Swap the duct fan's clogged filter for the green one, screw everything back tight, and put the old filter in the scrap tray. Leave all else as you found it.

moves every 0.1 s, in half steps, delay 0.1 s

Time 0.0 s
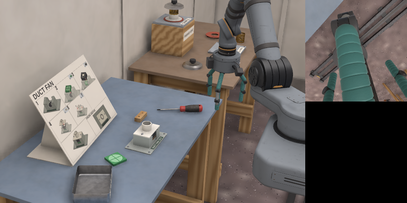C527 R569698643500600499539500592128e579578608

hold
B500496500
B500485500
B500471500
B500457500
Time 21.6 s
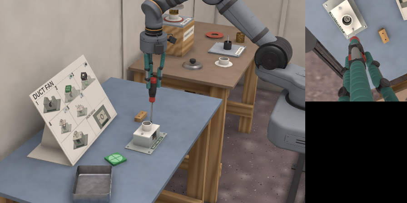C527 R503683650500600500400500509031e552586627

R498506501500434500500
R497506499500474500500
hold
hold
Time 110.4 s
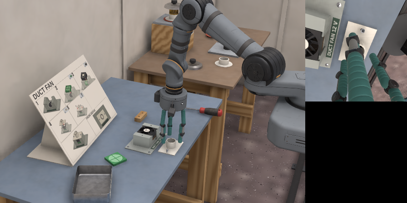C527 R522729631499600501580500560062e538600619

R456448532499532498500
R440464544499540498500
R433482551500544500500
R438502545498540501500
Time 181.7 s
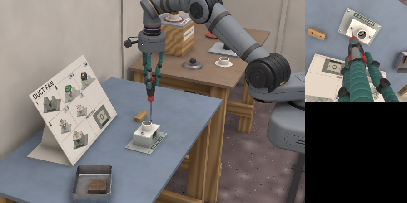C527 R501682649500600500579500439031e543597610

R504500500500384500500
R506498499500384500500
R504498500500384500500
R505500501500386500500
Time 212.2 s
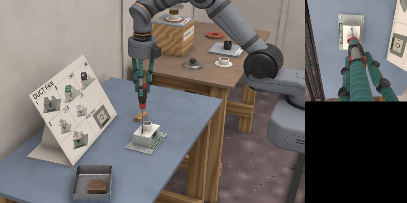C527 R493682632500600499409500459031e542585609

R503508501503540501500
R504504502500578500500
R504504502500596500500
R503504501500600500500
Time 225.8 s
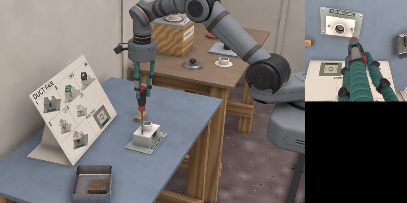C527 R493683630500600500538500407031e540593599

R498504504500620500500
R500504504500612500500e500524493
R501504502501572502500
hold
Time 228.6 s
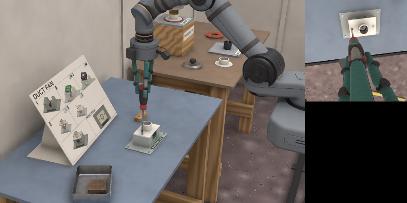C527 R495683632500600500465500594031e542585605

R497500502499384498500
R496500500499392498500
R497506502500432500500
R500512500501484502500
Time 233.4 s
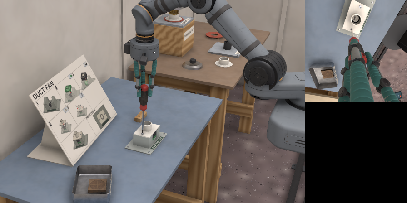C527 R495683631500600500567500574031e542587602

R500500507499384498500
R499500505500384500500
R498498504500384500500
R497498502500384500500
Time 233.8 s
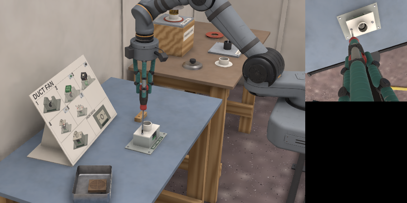C527 R495683632500600500486500599031e542585605

R495500503500384500500
R495500503500384500500
R496502500500392500500
R497508499500432500500
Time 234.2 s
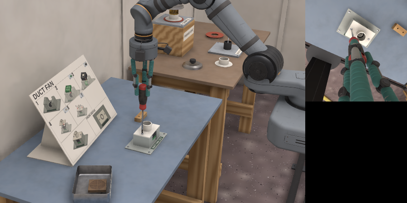C527 R494683633500600500416500554031e542585608

R499512498
R500510500500496500500
hold
hold
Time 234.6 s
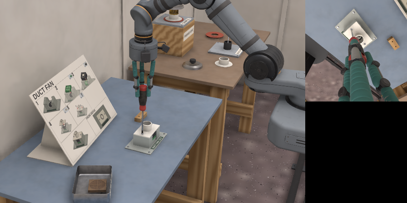C527 R494684632500600500407500536031e542585609

R500508500500550500500
R503508498500598500500e494506482
R503508498500618500500
R504508495500620500500
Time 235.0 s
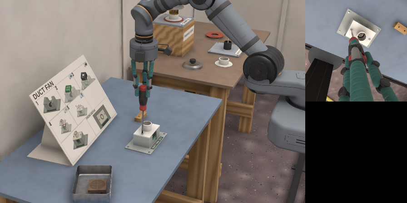C527 R494684632500600500432500573031e541585607

R502508496500620500500
R503508498498620501500
R502508496498618501500
R501508495500620500500
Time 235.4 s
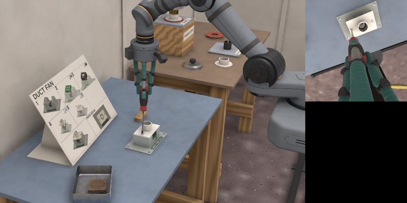C527 R495684632500600500513500599031e541586604

R499508494500618500500
R498508497498618501500
R498508497498620501500
R498508497498620501500
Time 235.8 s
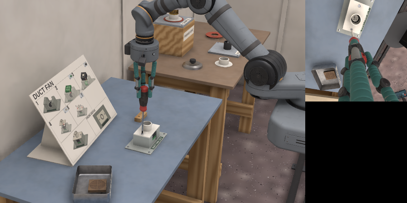C527 R495684631500600500584500554031e541587602

R495508496500620500500
R495508496500620500500
R495508499500620500500e496522486
R496508500499620503500
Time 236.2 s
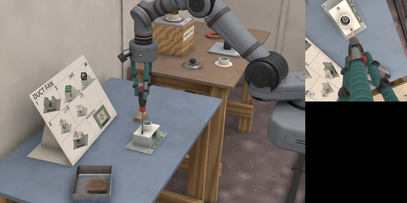C527 R494684630500600500595500469031e540589600

R496506500501618502500
R494506501500618500500
R495506503498620501500
R498506504499622503500
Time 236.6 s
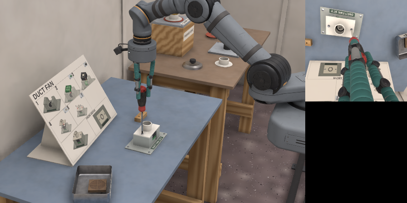C527 R493684630501600500538500408031e540593598

R498506504501620502500
R498506504500612500500
R498506504500572500500
R499506503500526500500
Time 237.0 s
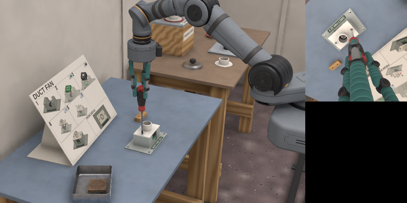C527 R493684631500600500459500409031e539596598

hold
hold
R500500500500496500500
R500494500500484500500
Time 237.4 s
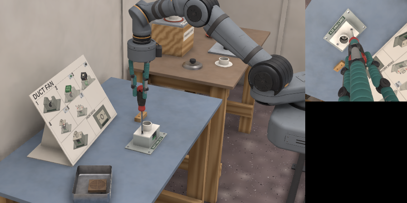C527 R493684631500600500456500410031e539596598

R501492497500446500500
R501494495500406500500
R504498495500388500500
R505500497500386500500
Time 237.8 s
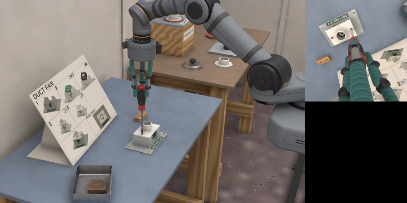C527 R493683630500600500504500400031e540594598

R504500500500386500500
R505498497500384500500
R506498499500384500500
R505500501499384498500e503494505
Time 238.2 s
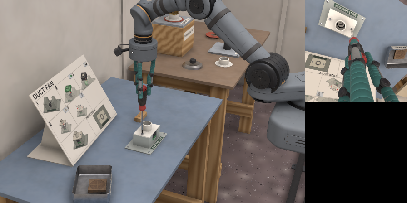C527 R494683630500600500578500438031e541590599

R505500501499384498500
R504500502500386500500
R505500504500386500500
R505500504500384500500
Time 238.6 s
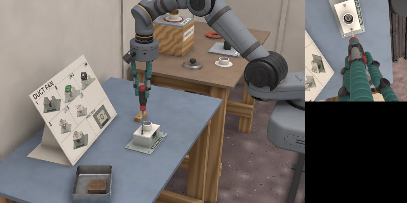C527 R495683630500600500598500519031e541588600

R501498506500384500500
R500498504499384498500
R499500505501384497500
R499500505500384500500
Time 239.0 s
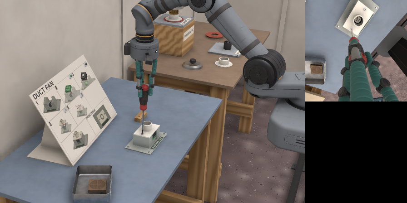C527 R495683631500600500550500587031e542586603

R498500504500384500500
R498500504500384500500
R498500504500384500500
R495500503500384500500
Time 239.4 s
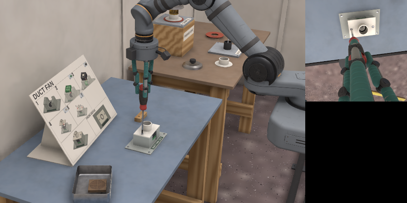C527 R495683632500600500466500594031e542585606

R494500501500384500500e497502506
R496500500500392500500
R497506499502432499500
R500514500
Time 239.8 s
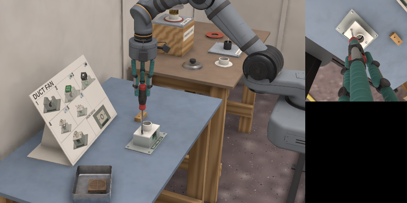C527 R494683632500600500409500541031e542585608

R500512500500496500500
hold
hold
R500508500500550500500
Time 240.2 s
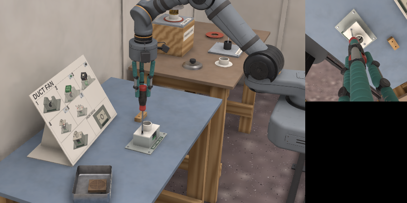C527 R494684632500600500407500536031e541585608

R503508501500598500500
R504508500500618500500
R504508500500618500500
R503508498500620500500
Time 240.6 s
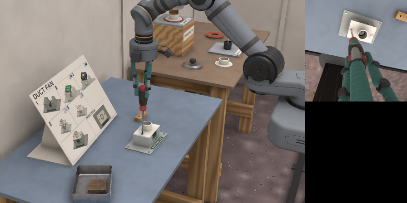C527 R494684632500600500450500586031e541586607

R504508495500620500500
R502508496500620500500
R502508496500618500500
R501508495500620500500
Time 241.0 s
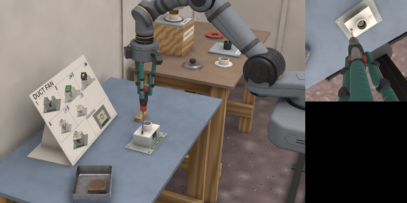C527 R495684631500600500534500594031e541586604

R500508496500620500500e499512482
R500506496500620500500e497516483
R497506495500620500500
R497506495501620502500
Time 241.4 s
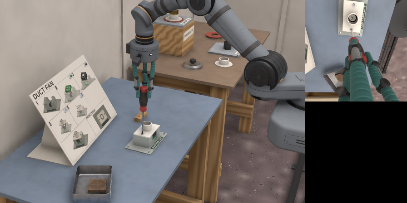C527 R495684630500600500594500534031e541588602

R496506498501618502500
R495506499498620501500
R494506501498620501500
R494506501500620500500
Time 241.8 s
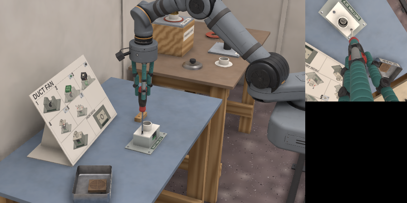C527 R494684630500600500586500450031e540590600

R496506500501618502500
R497506502501620502500
R496506505500620500500
R496506505500620500500
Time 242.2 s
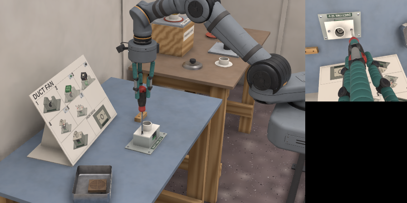C527 R493684630500600500517500401031e540593599

R499506505500612500500
R499506503501572502500
hold
R498506501500506500500
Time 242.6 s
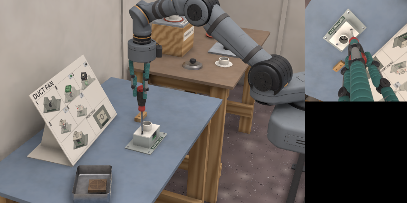C527 R493684631500600500455500410031e539596599

hold
R500504500500500500500
R500500500500494500500
R499494498500484500500
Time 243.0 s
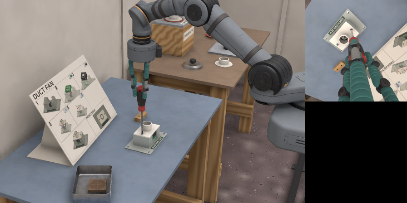C527 R493684631500600500456500410031e539596599

R501492497500446500500
R504494495500406500500e506492494
R504498495500388500500
R504500495502386499500
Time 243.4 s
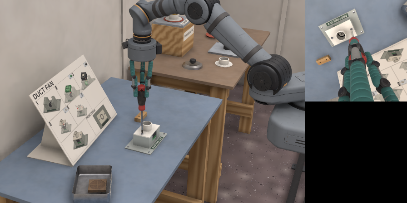C527 R493683630500600500504500400031e540594598

R503500498502386499500
R506498499499384498500
R507498500499384498500
R505500501500384500500
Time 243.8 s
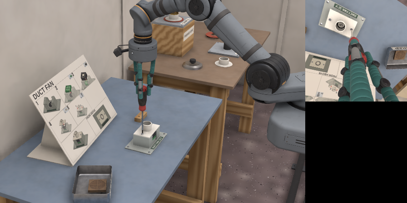C527 R494683630500600501578500438031e540591598

R505500501500384500500
R504498502499384498500
R505500504499384498500
R504500507499384498500
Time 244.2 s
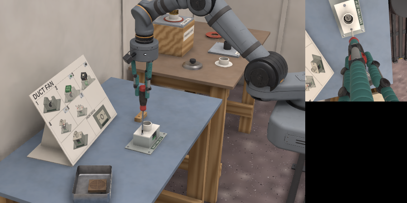C527 R495683630500600500598500519031e541588600

R501500506500384500500
R500500504500384500500
R500500504500384500500
R499498505499384498500
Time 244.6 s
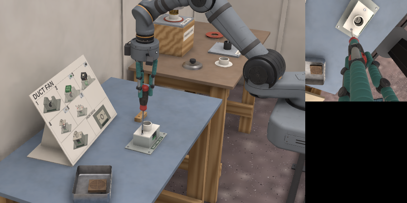C527 R495683631500600501549500587031e542586603

R497500506499386498500
R496500505500384500500
R497500502500384500500
R496498500500384500500e498502504
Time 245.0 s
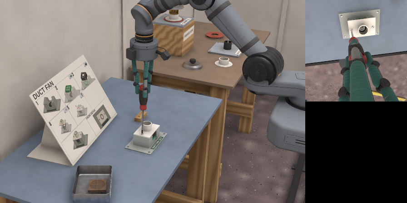C527 R495683632500600500466500594031e542585606

R494500501500384500500
R493502500502392499500
R497508499502432499500
R500512500500476500500
